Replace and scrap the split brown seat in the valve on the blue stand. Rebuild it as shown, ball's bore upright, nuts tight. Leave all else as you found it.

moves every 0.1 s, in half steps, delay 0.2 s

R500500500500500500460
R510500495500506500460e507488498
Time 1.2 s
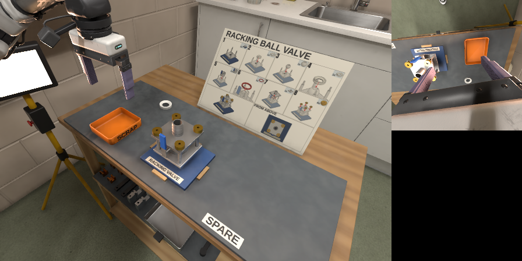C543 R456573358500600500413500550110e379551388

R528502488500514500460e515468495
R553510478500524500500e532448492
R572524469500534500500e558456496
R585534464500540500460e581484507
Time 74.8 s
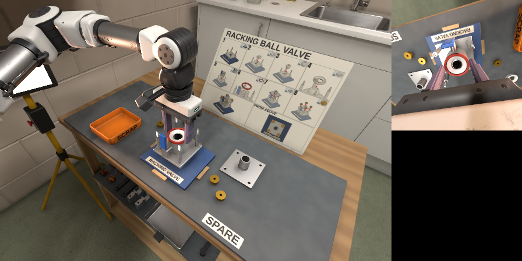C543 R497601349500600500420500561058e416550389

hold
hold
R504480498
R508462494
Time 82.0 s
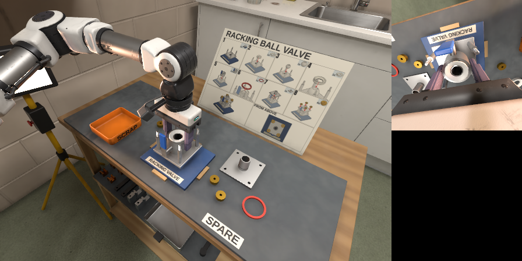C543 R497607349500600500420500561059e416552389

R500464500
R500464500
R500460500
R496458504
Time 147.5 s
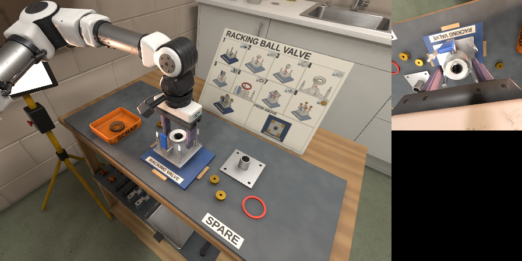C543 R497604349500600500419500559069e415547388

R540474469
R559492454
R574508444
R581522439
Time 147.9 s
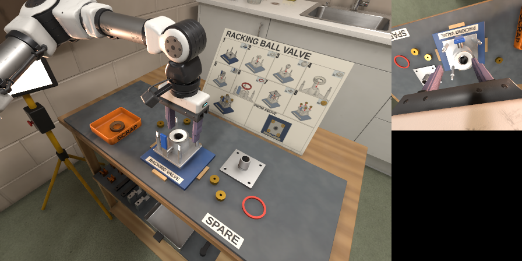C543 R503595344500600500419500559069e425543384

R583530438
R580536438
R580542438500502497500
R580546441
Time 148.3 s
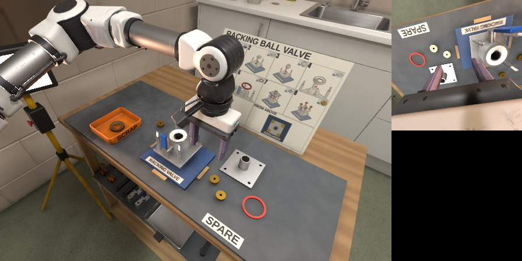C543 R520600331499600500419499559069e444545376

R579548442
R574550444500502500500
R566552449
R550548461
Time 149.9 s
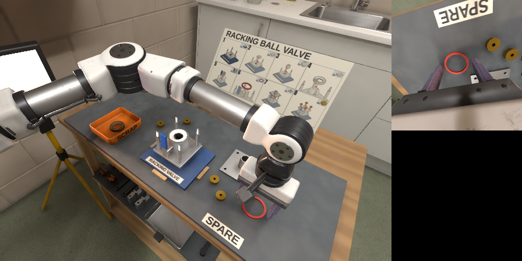C543 R546623311500600500420500561069e469559358

hold
R500500500
R500498500500500500485
hold
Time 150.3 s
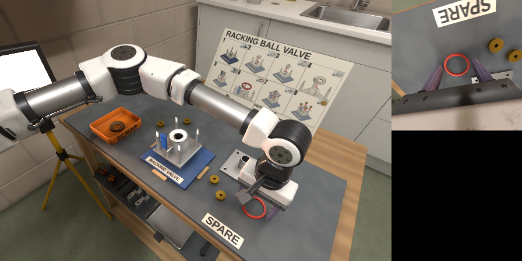C543 R546624311500600500420500561069e469559357

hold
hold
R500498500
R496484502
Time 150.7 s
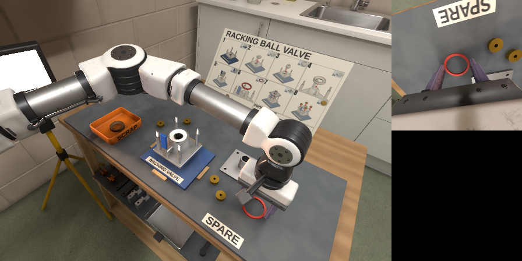C543 R546624311500600500420500561058e469559357

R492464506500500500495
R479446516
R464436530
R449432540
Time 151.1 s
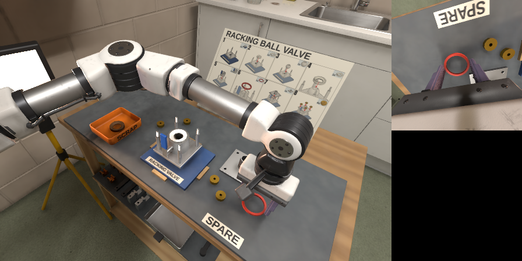C543 R545619311500600500420500561058e468557358

R438436546500500500500
R431442551
R430448555
R428452556
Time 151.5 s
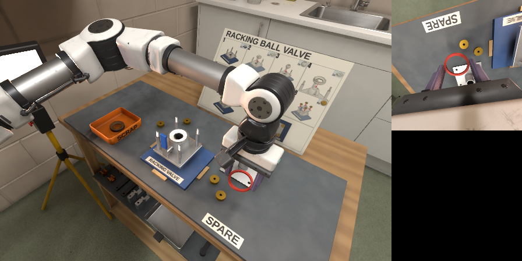C543 R534605320501600500420501561058e458549366

R426458556
R421464558
R420470560
R422478561
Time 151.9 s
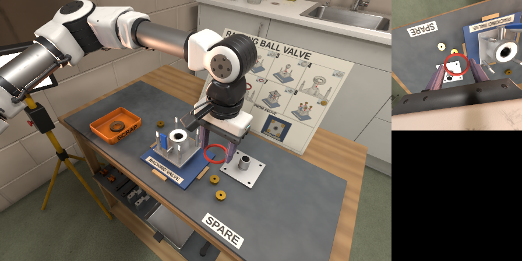C543 R516595334501600500420500561058e438543379

R423488559
R434506551
R449520537e440506518
R471530522
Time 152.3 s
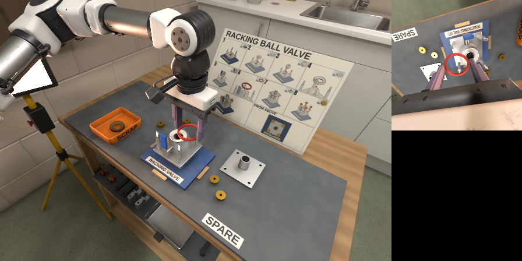C543 R502592345501600500420500561058e423542384

R486532512
R496524504
hold
hold
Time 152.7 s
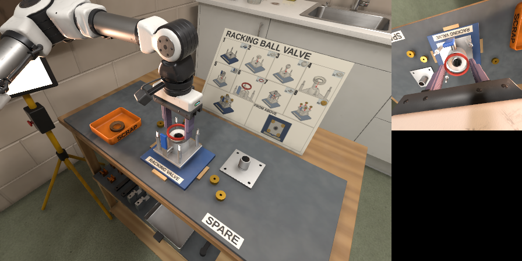C543 R497598349500600500420500561058e415544387

hold
R500502500
R501506501
R501508501
R501510501
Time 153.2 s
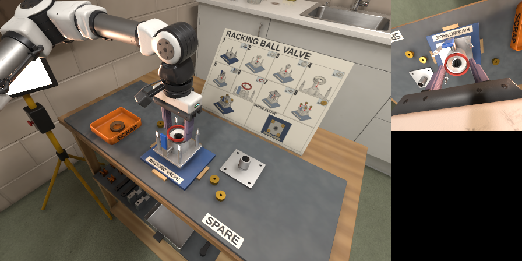C543 R497599349500600500420500561058e415545387

R500510500
R501510499
R501506499
hold
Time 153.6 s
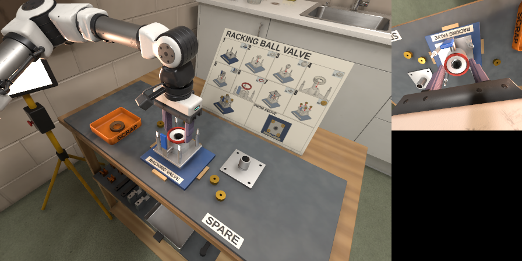C543 R497600349500600500420500561058e415545387

R500504500499500499500
hold
hold
R500500500500500500500
hold
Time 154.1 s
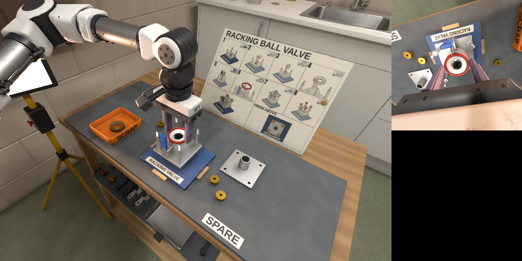C543 R497601349500600500420500561058e415546388

hold
hold
R500500500500500500514
R500500500500500500509
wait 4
R503494500
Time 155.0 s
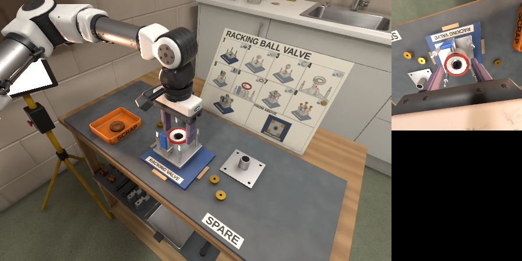C543 R497601349500600500420500561067e415546388

R507482498
R520468496
R542462493
R566466491
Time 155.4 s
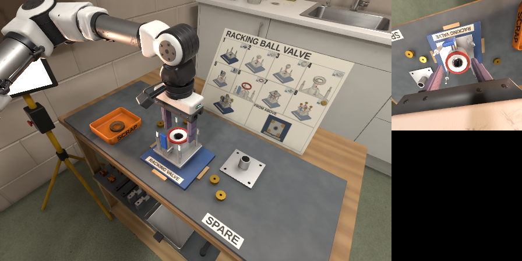C543 R499597349500600500421500561067e416544387

R587476486
R600488484
R604500482
R604514482
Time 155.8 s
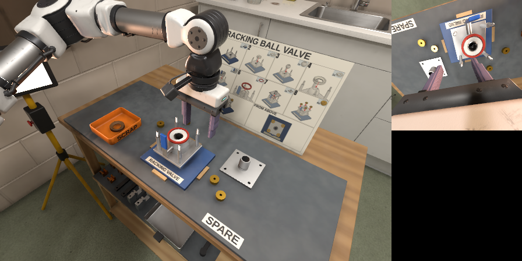C543 R513592346500600500421500561067e427542383

R601530482
R593546485
R575560487
R553568492
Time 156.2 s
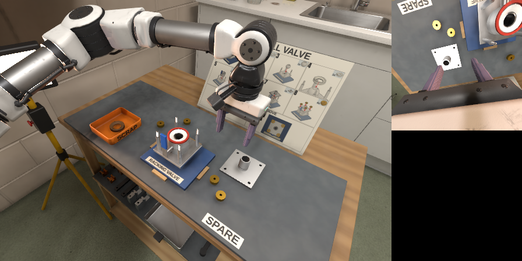C543 R534595342500600500420500561067e447545374

R531564496
R513550498
R503524500
hold
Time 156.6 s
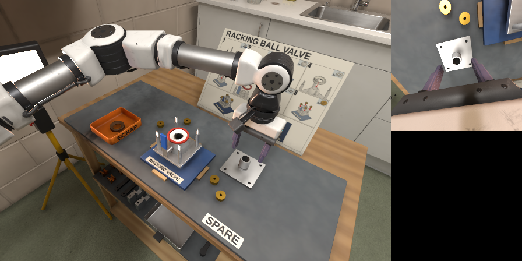C543 R544609341500600500421500561067e458554368

hold
R500500500
R500508500500500500477
R500526500
R499542501
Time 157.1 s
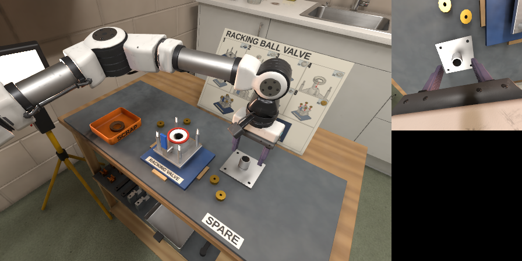C543 R544610341501600500420500561067e458554368

R499544501
R500534500
hold
hold
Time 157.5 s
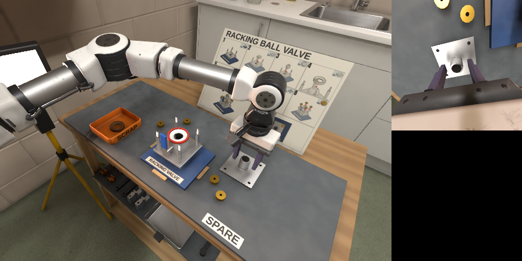C543 R544619341500600500420500561044e458558369

R500500500
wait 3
R500500500500500500460
R500500500500500500460
R500500500500500500460
hold
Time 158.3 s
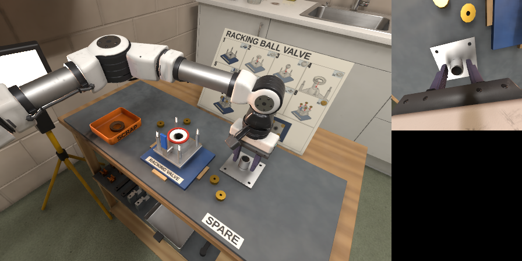C543 R544619341500600500420500561044e458558369

R500500500500500500466
hold
R500492500
R500474500
R497446500
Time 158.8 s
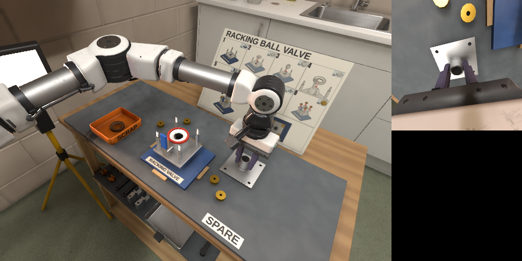C543 R544619341500600500420500561029e458558369

R492418500
R482400502
R468396505
R454402509
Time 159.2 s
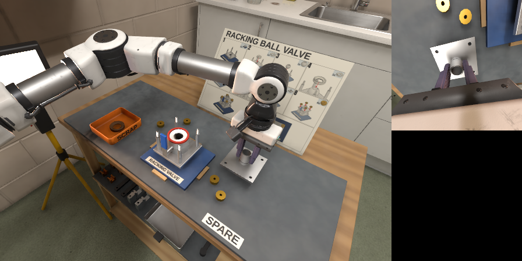C543 R543610341500600500420500561029e457554369

R437414512
R420430513
R407448515
R400466516
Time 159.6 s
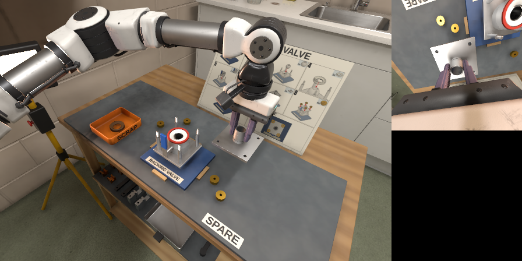C543 R532589343501600500421500561029e445542374

R396482518
R399496518499500501500
R407508515
R424516511e429504521
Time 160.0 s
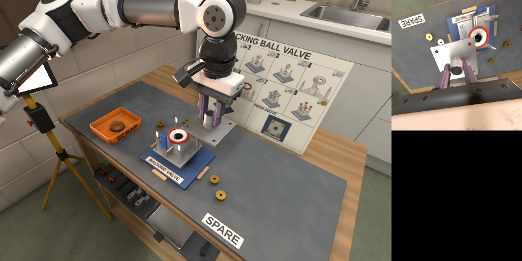C543 R514584346501600501421500561029e431539380

R449520507e452504513
R475516504
R490508502
hold
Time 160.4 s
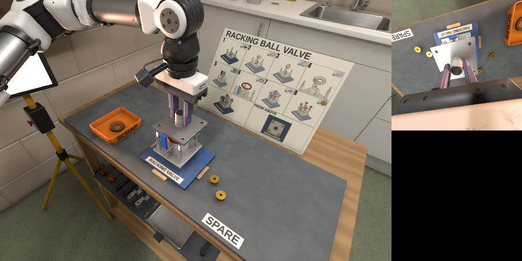C543 R497588349500600500421500561029e415540386

hold
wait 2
R500502500
R500506500
R500508500
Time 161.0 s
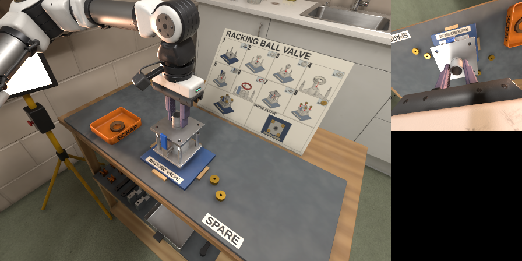C543 R497589349500600500421500561029e415541386

R500506500
R499506499
R499506499
R500506500
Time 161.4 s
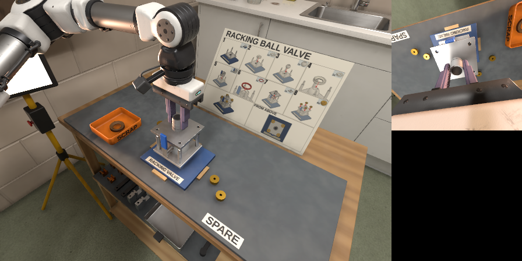C543 R497591349500600500421500561029e415542386

R500506500
R499506499
R499506499
R500506500
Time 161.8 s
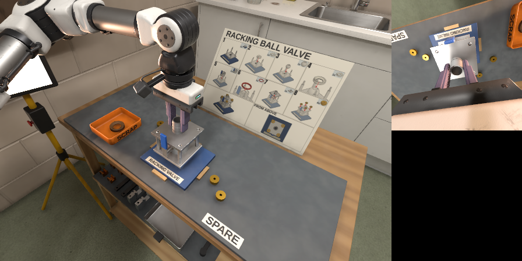C543 R497593349500600500421500561029e415543387

R500504500
R500500500
hold
hold
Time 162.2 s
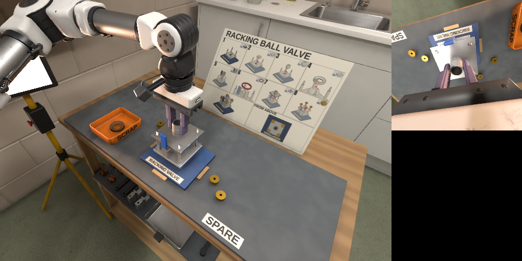C543 R497595349500600500421500561029e415544387

R500496500
hold
hold
hold
R500500500500500500514
R500500500500500500509
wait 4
R500496500
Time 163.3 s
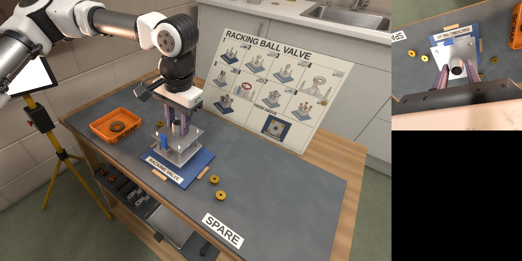C543 R497595349500600500421500561038e415544387

R500482500
R500466500500496500500
R497454503500482500500
R495452512500466500500
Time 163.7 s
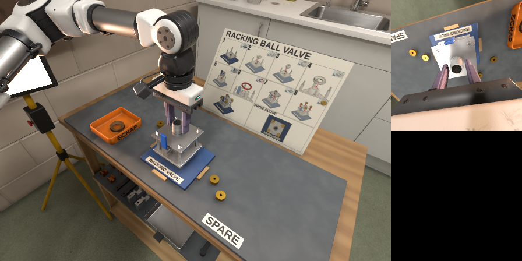C543 R497591349500600500420500560038e415542386

R487464526500454500500
R479482543500444500500
R468508561500426500500e451508509
R462530574500410500500e443524515
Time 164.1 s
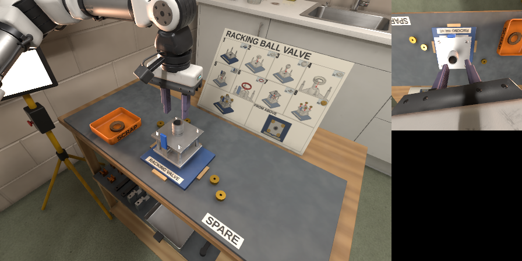C543 R494584354500600500405500532038e410536385

R460550578499400501500
R463560575500396500500
R464568571500394500500
R467574565500394500500
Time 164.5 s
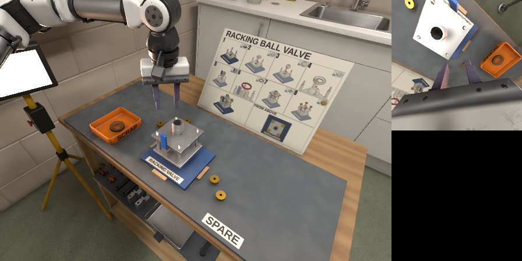C543 R487591368500600500404500472038e400540387

R472580556500396500500
R478580545501402501500
R484570529501418501500
R491556516500440500500
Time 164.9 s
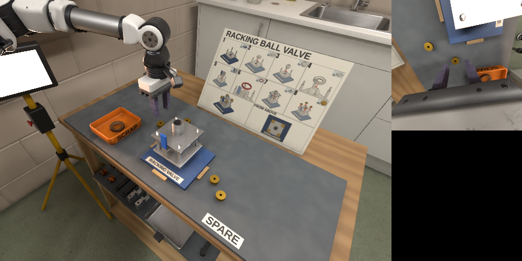C543 R481607381500600500450500413038e391541387

R497530506500468500500
R499510501
hold
R500500500501500499500
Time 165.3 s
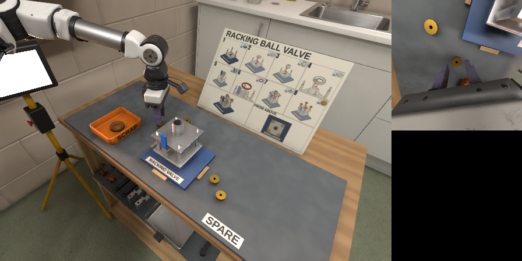C543 R479617384500600500485500401038e390543388

hold
R500498500500500500500
R500502500500500500494
R500514500
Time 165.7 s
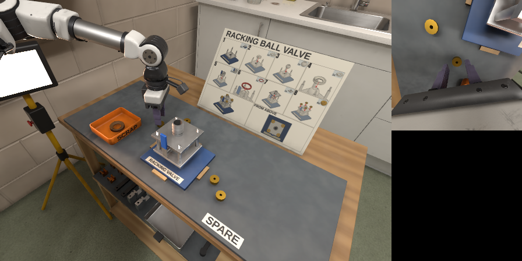C543 R479617384500600500485500401038e390543388

R501524499
R501526499
R500522500
R500512500
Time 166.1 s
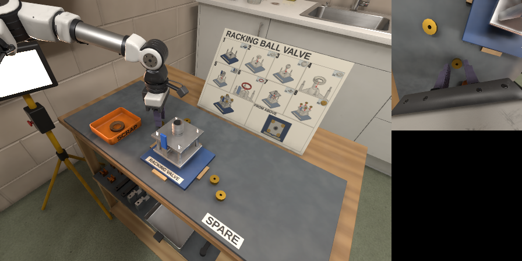C543 R479620384500600500485500401032e390544388

hold
hold
R500500500500500500487
hold
hold
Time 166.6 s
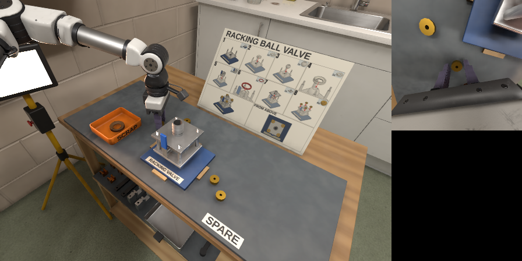C543 R479622384500600500485500401032e391546389

hold
hold
R499486499499502501500
R500466497499504501495
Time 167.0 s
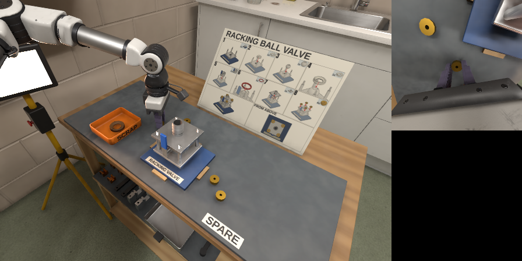C543 R479622384500600500485500401024e391546389

R501440487500508500500
R503420473500510500500e494484495
R505410453500512500500e500492497
R509416435500514500500e511504502
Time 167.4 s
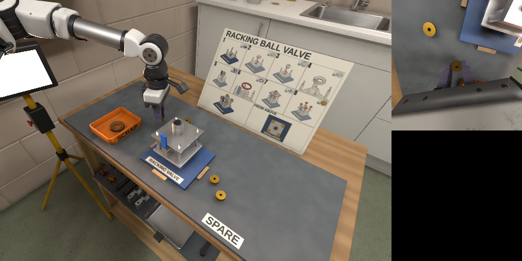C543 R480614382500600500481500402024e390543388

R510426419500514500500e523502502
R511436409499514501500e530486498
R511450406499514501500e537474493
R511466406500514500500
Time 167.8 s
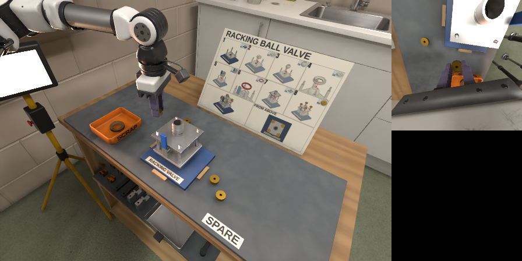C543 R481597367500600500471500404024e392542388

R508486420500510500500e537496499
R506504443499508499500e534524507
R505510469e523532510
R502506489499502501500e513518507
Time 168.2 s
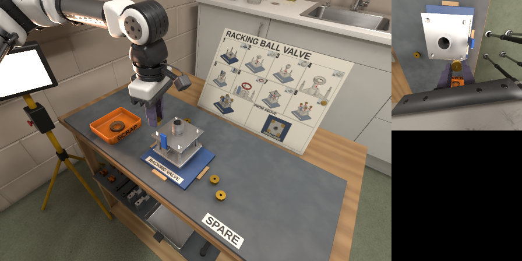C543 R483591348500600500462500407024e401540387

hold
R500500500500500500500
hold
R500502500
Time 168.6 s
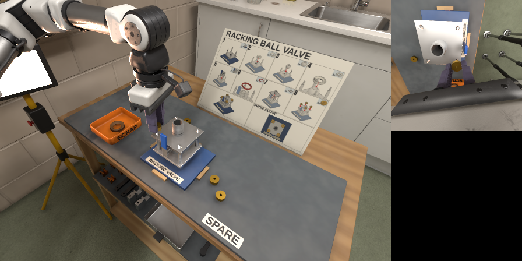C543 R483592347500600500462500408024e403542388

R501506501
R501510501
R500510500
R500510500
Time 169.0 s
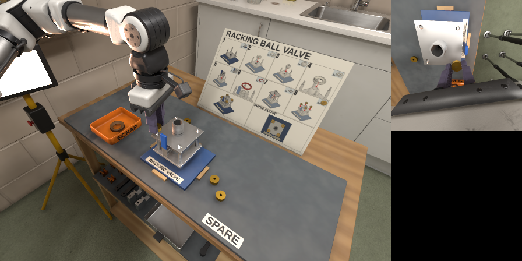C543 R484593347500600500462500408024e403542388

R500510500
R500508500
hold
hold
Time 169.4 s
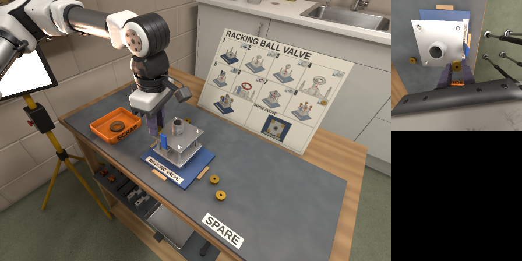C543 R484595347500600500462500408024e403543388

R500502500500546500500
R500502500500590500500
R500502500500610500500
R500502500500606500500
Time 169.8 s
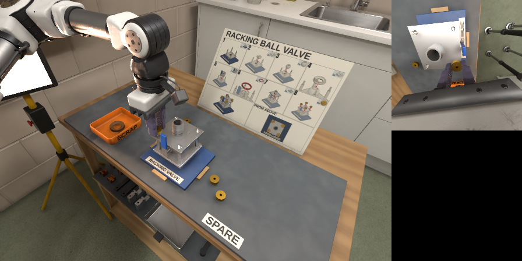C543 R484595347500600500443500418024e403545389

R500502500500568500500
R500502500500526500500
hold
hold
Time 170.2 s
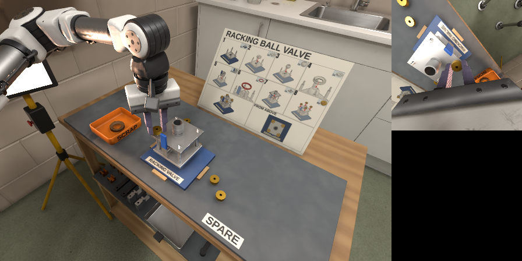C543 R483595347500600500406500465024e406552390

R500502500500500500514
R500502500500500500503
R500502497
R501502482
R505500469
R510500477
